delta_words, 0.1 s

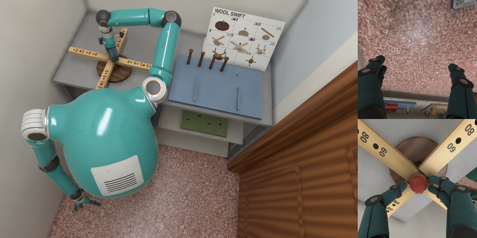R -259 955 823, -3 100 -1, 56 0 -83, 45, tips 0 -31 145, 12 32 147, -12 30 147. L -429 1640 102, 10 96 -24, 99 -7 16, 126, tips 0 75 145, 12 -74 147, -12 -74 147. Base. Camera 1873, 10 90 43, 99 -11 0

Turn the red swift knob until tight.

R up 9 tipaway 0 open 23t500488500i500510500m500513500 L right 0 B500500500
